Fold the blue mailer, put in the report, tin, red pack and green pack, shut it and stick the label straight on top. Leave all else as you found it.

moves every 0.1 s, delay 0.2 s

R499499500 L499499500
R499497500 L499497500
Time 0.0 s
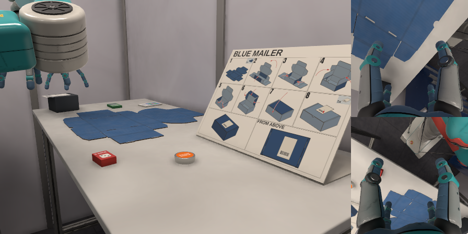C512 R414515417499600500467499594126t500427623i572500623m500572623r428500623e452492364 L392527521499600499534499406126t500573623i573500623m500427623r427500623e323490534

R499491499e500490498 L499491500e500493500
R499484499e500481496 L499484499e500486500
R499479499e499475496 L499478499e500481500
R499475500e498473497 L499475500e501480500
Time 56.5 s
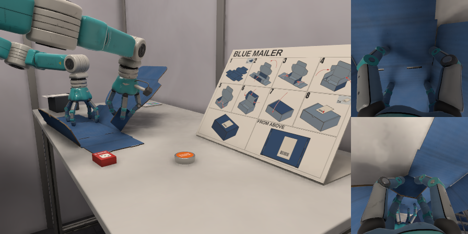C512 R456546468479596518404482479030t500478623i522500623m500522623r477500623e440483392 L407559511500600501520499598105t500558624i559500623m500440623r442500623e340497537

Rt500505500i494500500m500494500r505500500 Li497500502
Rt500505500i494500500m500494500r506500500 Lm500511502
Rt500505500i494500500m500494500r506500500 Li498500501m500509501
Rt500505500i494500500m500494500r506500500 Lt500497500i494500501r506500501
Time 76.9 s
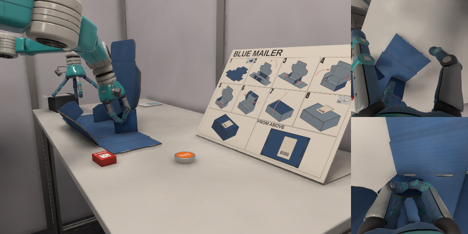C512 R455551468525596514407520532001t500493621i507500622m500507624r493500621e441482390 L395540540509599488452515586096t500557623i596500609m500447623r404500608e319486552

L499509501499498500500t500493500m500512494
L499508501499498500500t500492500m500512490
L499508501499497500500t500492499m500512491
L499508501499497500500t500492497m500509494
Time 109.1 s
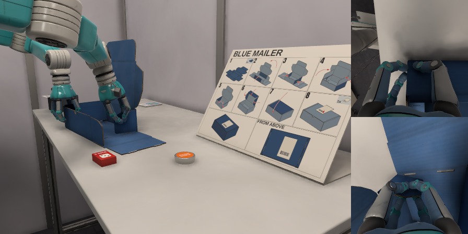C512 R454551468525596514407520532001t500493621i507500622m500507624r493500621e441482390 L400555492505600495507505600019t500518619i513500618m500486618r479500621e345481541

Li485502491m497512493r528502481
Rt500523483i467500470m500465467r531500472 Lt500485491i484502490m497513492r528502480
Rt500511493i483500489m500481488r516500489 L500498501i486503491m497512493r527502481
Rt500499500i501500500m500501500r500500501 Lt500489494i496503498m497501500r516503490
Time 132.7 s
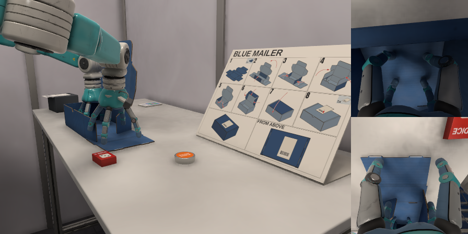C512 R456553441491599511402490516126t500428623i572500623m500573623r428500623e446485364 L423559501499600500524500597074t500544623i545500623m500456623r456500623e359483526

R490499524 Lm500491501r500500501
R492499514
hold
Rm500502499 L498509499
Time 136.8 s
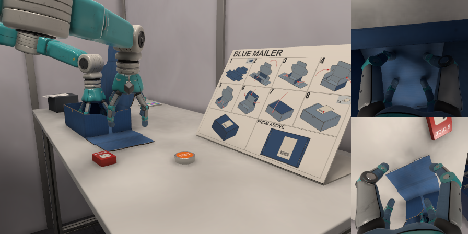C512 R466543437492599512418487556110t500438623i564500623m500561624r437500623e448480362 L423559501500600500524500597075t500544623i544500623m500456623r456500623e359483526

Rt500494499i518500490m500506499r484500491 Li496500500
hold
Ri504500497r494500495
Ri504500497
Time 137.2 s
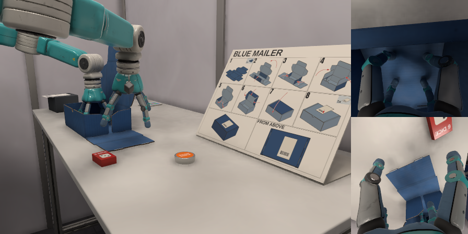C512 R466543437492599512418487556126t500428623i592500612m500572623r409500612e448480363 L423559501499600500524500597075t500544623i544500623m500456623r456500623e359483526

R501500500t500506500i503500498m500494500
R501502500499503500500t500512500m500488500
R501503499499506501500t500512500m500488500
R501503499500506501500t500509500m500489500 Li496500501
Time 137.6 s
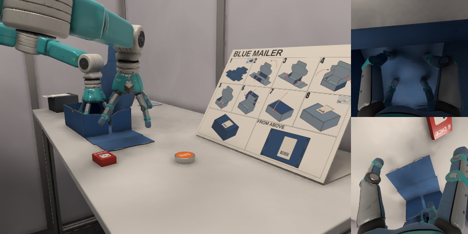C512 R466543437492599512418487556126t500429623i596500608m500571623r405500609e448480363 L423559501500600500524500597075t500544623i544500623m500456623r456500623e359483526

R501504499500506501500t500506500m500489500
R501504499500507501500t500505500m500489500
R501505499500508501500t500505500m500489500 Lm500494501
R502504499499507501500t500506500m500489498
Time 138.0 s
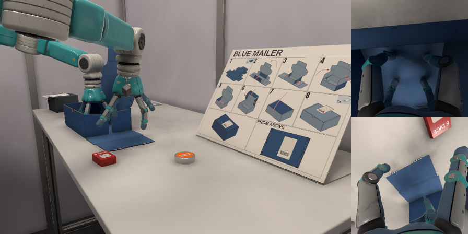C512 R466544436492599512423486563099t500443624i596500608m500556623r404500608e447481362 L423559501499600500524500597075t500544623i544500623m500456623r456500623e359483526

R501504499499506502500t500507499m500488494
R501504500500506501500t500508500m500488491
R501505499500505501500t500508499m500488490
R501506499500505501500t500508497m500490493
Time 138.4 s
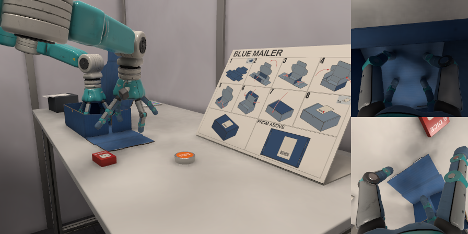C512 R466547436491599512431485570078t500450623i596500608m500541621r404500608e447482362 L423559501499600500524500597075t500544623i544500623m500456623r456500623e359483526

R501507500500505501500t500509493m500496496
R501508500500505501500t500511491m500497499
R501508499499506501500t500512491m500498500 Li495500500
R501509499499505501500t500508498m500494498r501500501
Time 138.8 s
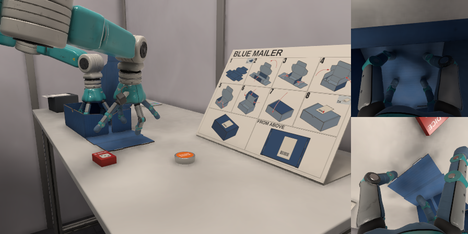C512 R466549436491599513437484576054t500461620i596500608m500529611r404500608e447484362 L423559501499600500524500597075t500544623i544500623m500456623r456500623e359483526

R501511499500503500500t500494504m500499500r499500500
R501514499t500496501
R501515499t500501496
R501515500t500506495
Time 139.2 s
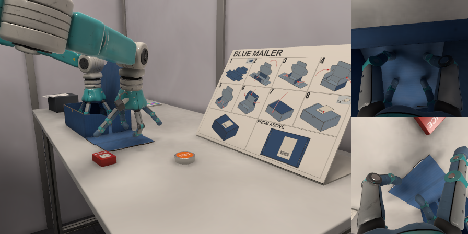C512 R467554435491599513442484580042t500470615i596500608m500525610r404500609e446486363 L423559501499600500524500597075t500544623i544500623m500456623r456500623e359483526

R501514500
R500512501t500502499m500495498r501500501
R499510501t500501500m500501500
R499507501t500501500m500501500
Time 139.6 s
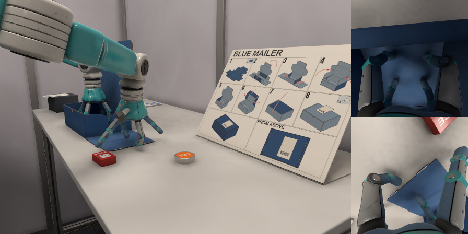C512 R467561435491599513442484580041t500472611i596500608m500526611r403500608e445489363 L423559501499600500524500597075t500544623i544500623m500456623r456500623e359483526

R499505503m500502501
R496505506 Lm500495501
R493504508t500499503 Lr502500500
R492504509
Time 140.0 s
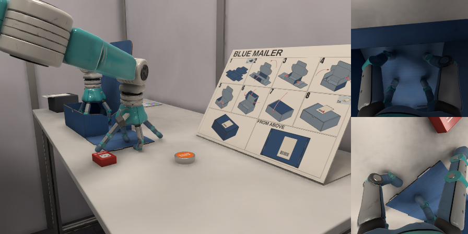C512 R467563435492599513442485580039t500474609i596500608m500526611r404500609e445491365 L423559501499600500524500597075t500544623i544500623m500456623r456500623e359483526

R493504509
R494504508t500498504
R493504508
R493505508
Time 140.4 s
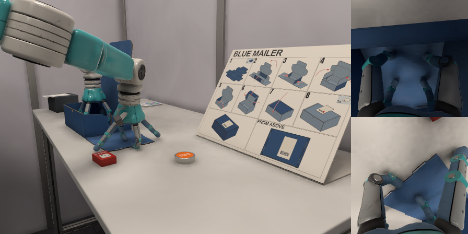C512 R465563438492599512442486580040t500474610i596500608m500526611r404500609e444491367 L423559501499600500524500597075t500544623i544500623m500456623r456500623e359483526

R493506508t500501503
Rt500503503
Rt500505503
hold
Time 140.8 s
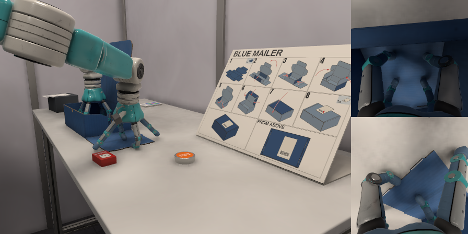C512 R464563439493599511442486581044t500469611i596500608m500526611r404500609e444491368 L423559501499600501524500597075t500544623i544500623m500456623r456500623e359483526

Rt500507502
R495507506503499504500t500507502
R495505506508499506500t500508501
R494504506512499509500t500508501 Li495500500
R494503505513499510500t500509501 Lr501500501
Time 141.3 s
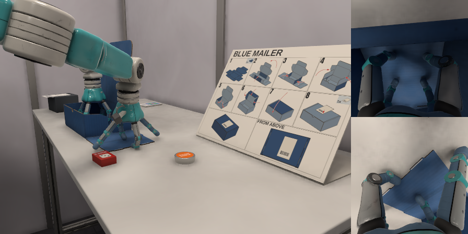C512 R464562439492599512443486581043t500470612i596500608m500526611r404500609e444491368 L423559501499600501524500597074t500544623i544500623m500456623r456500623e359483526

R494503505514499511500
R494503506514499511500t500509500
R494503506513499510500t500510499
R494502507510499508500t500511497 L499509499501500501500i497500500
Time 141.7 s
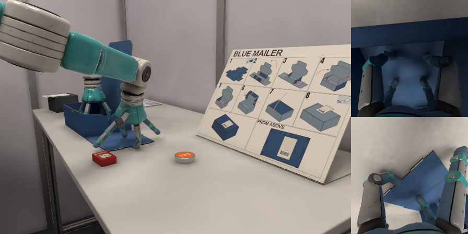C512 R464560439481594529446465576043t500470614i596500608m500526611r404500609e444494361 L423559501500600501524500597074t500544623i543500623m500456623r456500623e359483526

R493501507508499506500
R492499508t500511495
R492497508
R493494508503499503500t500512494 Li499500500r498500500
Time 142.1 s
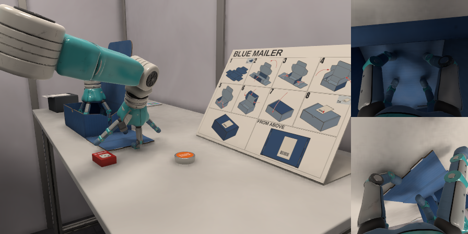C512 R465559439475589537448455573042t500471614i596500608m500526611r404500609e443495359 L423559501500600501524499597074t500544623i542500623m500456623r457500623e359483526

R493490508502499502500 Lm500495502r497500501
R493486509500499501500t500511494
R492485510499499500500 Li500500501m500495502r496500501
R491485512 Li501500501r495500501
